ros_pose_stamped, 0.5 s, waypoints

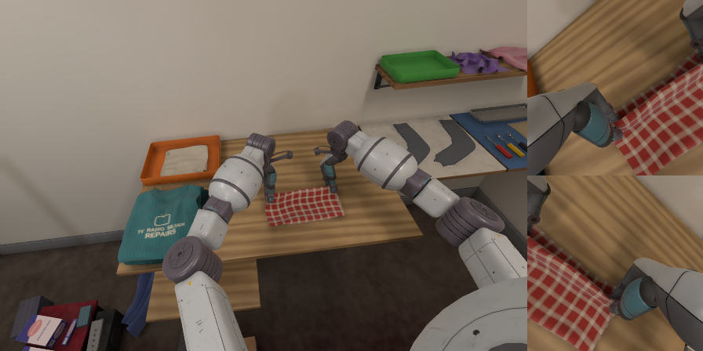R 884 -138 824, -52 -4 -85, 85 4 -52, 0, tips 20 50 153, 30 64 155, 5 61 154. L 889 115 822, -52 5 -85, -85 8 53, 0, tips 22 -46 154, 31 -62 155, 8 -60 155. Base. Camera 180 196 1660, 71 -6 -71, -15 -99 -6
right_pose: {position: {x: 0.8838, y: -0.1379, z: 0.8236}, orientation: {x: -0.662, y: -0.698, z: 0.203, w: 0.182}}
right_gripper: {position: 0.0000}
right_thumb: {thumb_x: 0.0199, thumb_y: 0.0500, thumb_z: 0.1534}
right_index: {index_x: 0.0304, index_y: 0.0637, index_z: 0.1553}
right_middle: {middle_x: 0.0047, middle_y: 0.0608, middle_z: 0.1536}
left_pose: {position: {x: 0.8886, y: 0.1146, z: 0.8225}, orientation: {x: 0.648, y: -0.711, z: -0.203, w: 0.182}}
left_gripper: {position: 0.0000}
left_thumb: {thumb_x: 0.0222, thumb_y: -0.0459, thumb_z: 0.1537}
left_index: {index_x: 0.0308, index_y: -0.0623, index_z: 0.1549}
left_middle: {middle_x: 0.0080, middle_y: -0.0602, middle_z: 0.1546}
base: {forward: 0.0000, left: 0.0000, turn_left: 0.000}

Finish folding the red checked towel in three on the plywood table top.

right_pose: {position: {x: 0.8891, y: -0.1411, z: 0.8222}, orientation: {x: -0.664, y: -0.698, z: 0.203, w: 0.178}}
right_gripper: {position: 0.0003}
right_thumb: {thumb_x: 0.0267, thumb_y: 0.0889, thumb_z: 0.1343}
right_index: {index_x: 0.0280, index_y: 0.0351, index_z: 0.1413}
right_middle: {middle_x: 0.0066, middle_y: 0.0496, middle_z: 0.1473}
left_pose: {position: {x: 0.8932, y: 0.1140, z: 0.8216}, orientation: {x: 0.648, y: -0.711, z: -0.204, w: 0.180}}
left_gripper: {position: 0.0001}
left_thumb: {thumb_x: 0.0264, thumb_y: -0.0857, thumb_z: 0.1350}
left_index: {index_x: 0.0276, index_y: -0.0352, index_z: 0.1411}
left_middle: {middle_x: 0.0070, middle_y: -0.0477, middle_z: 0.1470}
base: {forward: 0.0000, left: -0.0002, turn_left: 0.000}
